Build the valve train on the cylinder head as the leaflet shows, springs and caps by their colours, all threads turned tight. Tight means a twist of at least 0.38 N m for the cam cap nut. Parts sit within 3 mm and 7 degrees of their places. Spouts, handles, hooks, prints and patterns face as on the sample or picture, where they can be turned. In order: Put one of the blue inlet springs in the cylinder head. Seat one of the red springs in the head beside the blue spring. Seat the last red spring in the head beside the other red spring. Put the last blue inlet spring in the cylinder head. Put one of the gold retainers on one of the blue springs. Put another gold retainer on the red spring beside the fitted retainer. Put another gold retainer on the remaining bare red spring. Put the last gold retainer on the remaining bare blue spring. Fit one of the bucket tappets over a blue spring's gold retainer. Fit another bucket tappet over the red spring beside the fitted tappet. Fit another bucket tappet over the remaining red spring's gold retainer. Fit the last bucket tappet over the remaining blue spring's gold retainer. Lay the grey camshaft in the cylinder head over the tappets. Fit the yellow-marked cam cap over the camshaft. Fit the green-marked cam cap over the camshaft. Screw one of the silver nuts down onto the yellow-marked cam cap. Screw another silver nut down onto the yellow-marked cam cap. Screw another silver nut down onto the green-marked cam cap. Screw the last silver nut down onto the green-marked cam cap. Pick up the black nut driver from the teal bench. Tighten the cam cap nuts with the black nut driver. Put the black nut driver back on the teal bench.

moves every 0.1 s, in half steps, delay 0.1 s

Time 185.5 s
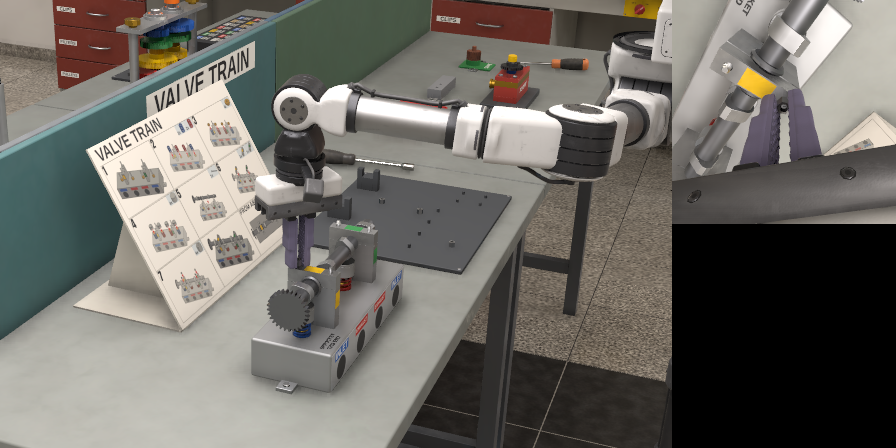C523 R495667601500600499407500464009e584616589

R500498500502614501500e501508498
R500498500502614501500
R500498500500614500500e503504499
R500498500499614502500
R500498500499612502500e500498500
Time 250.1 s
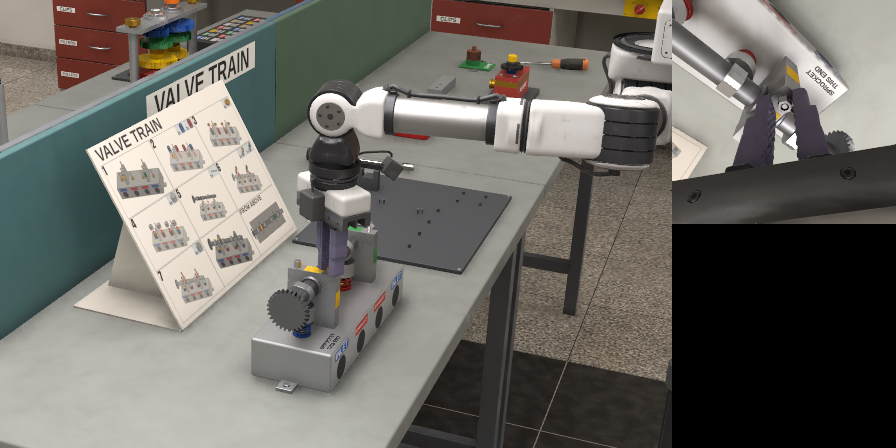C523 R507667596500600500564500423017e596611584

R500500500501388498500e500482504
R500500500500388500500
R500500500500388500500e502480504
R500500500500386500500
R501500498500398500500
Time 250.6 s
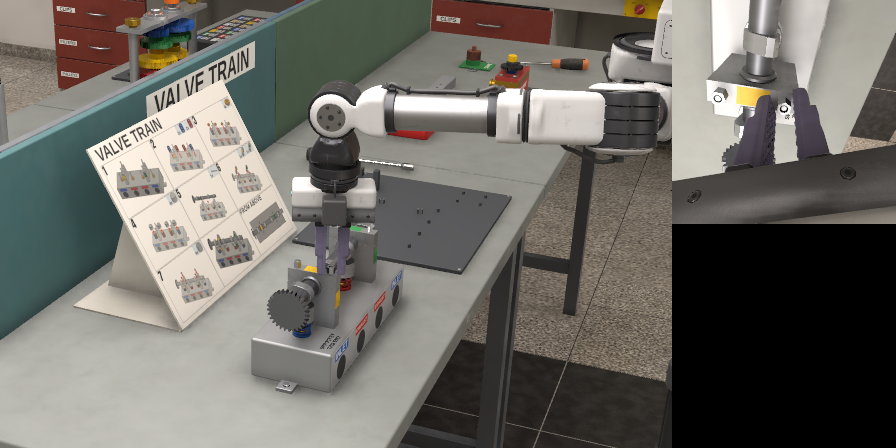C523 R506667596500600500598500522017e596605585

R502500501501420498500e500486504
R500500500500450500500
R498498499500476500500
R500500500500494500500
hold
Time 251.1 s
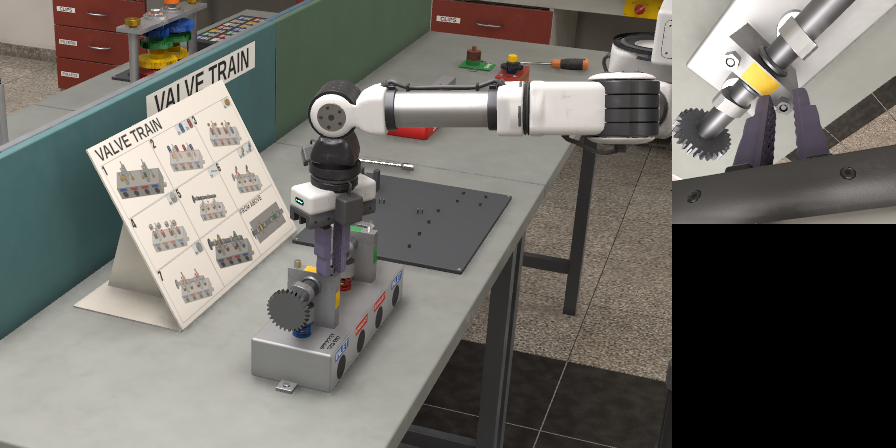C523 R507667596500600500581500559017e596603586

R500500500500502500484
R500500500
hold
hold
hold
hold
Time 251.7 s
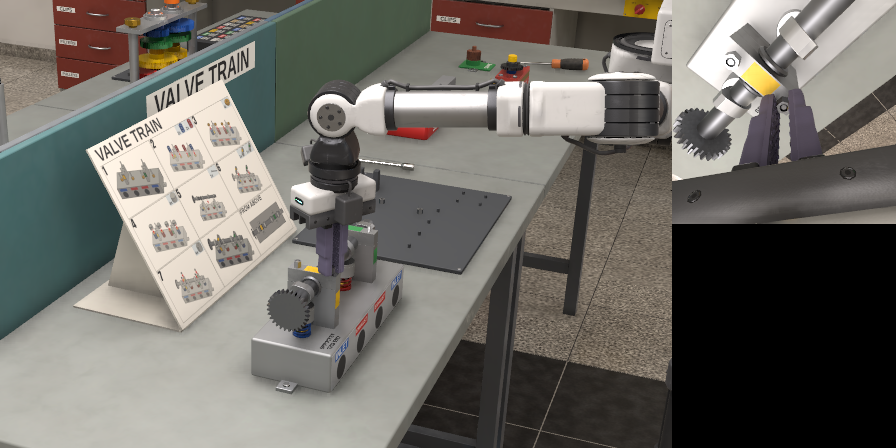C523 R506667596500600500581500559010e596604586

R500500500500512500500
R500500500500532500500
R500500500500562500500e501506498
R500500500500590500500
R500500500500606500500
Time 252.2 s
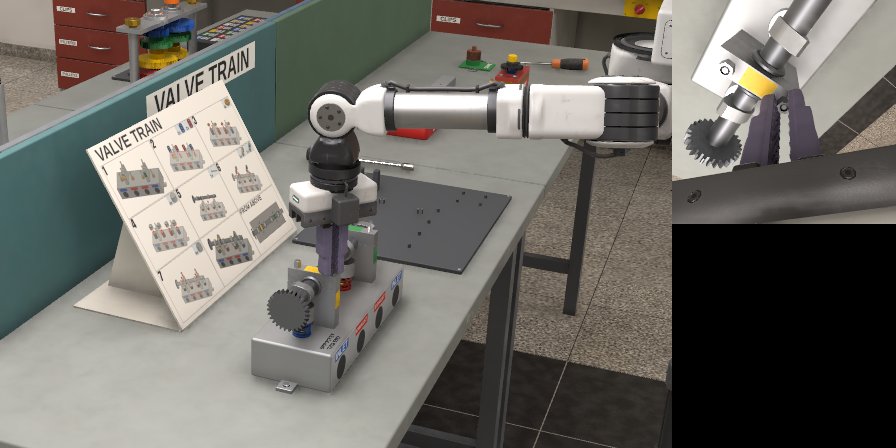C523 R506667596500600500592500539009e596605585

R500500500502610501500e500516496
R500500500501612503500
R500500500499614502500
R500500500499614502500e498518496
R500500500500612500500
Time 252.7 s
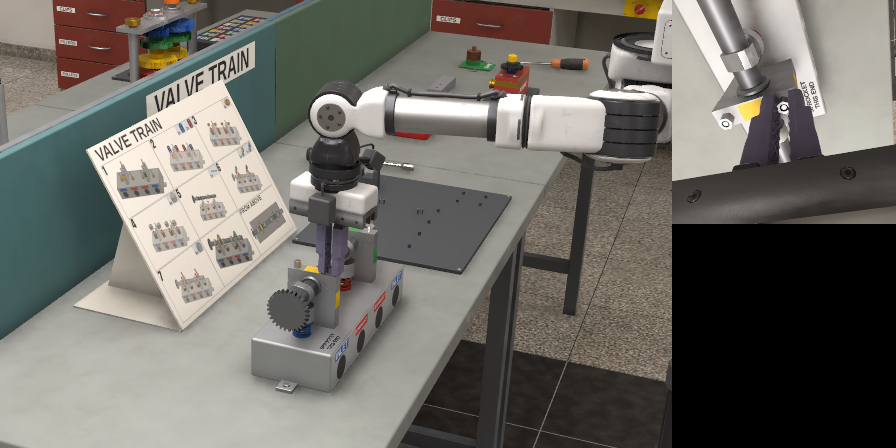C523 R507667596500600500584500445010e596610584

R500500500500612500500e501510498
R499498502500612500500
R499498502499614502500e501508498
R499498502501614503500
R500498500502612501500e501510498
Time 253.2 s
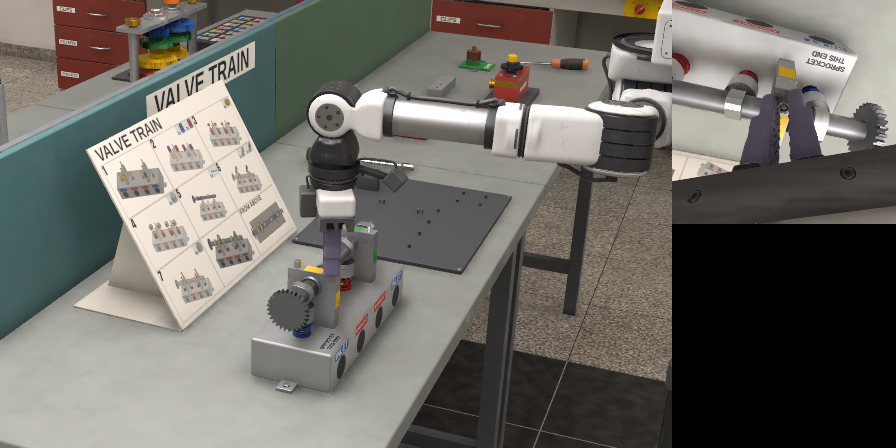C523 R507667596500600500499500400010e596613584

R500498500500612500500
R499498502499614502500e498510499
R499498502500614500500
R499498502502612501500e498510499
R499498502502612501500
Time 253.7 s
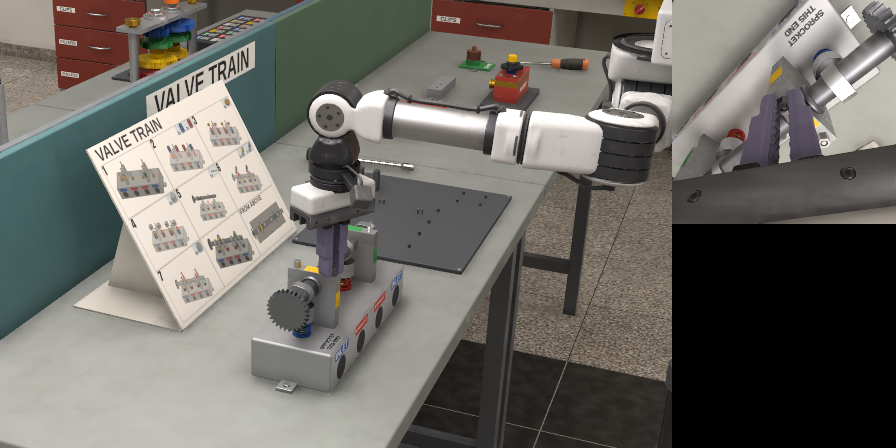C523 R507667596501600500415500448010e595616583

R499498502501614503500e501506498
R499498502501614503500
R499498502501612503500e503502499
R499498502499612502500
R499498502499614502500
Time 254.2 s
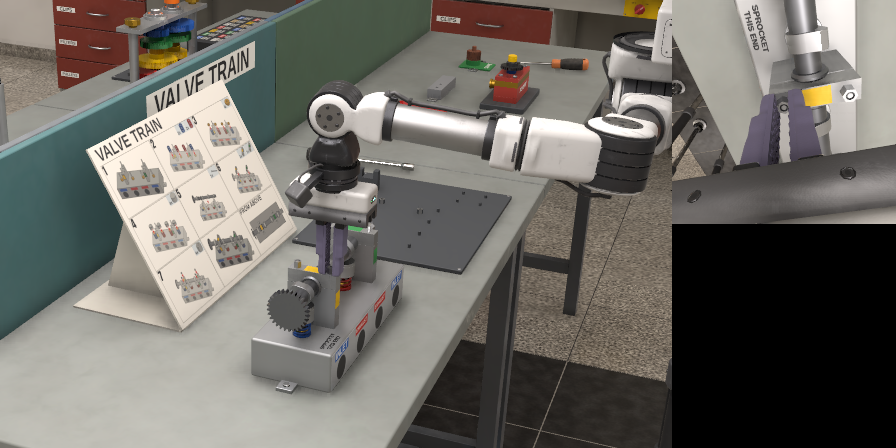C523 R507667596500600500410500544010e595618583

R499498502500614500500e500504500
R499498502502600501500
R500500500500490500500
R500500500500452500500
hold
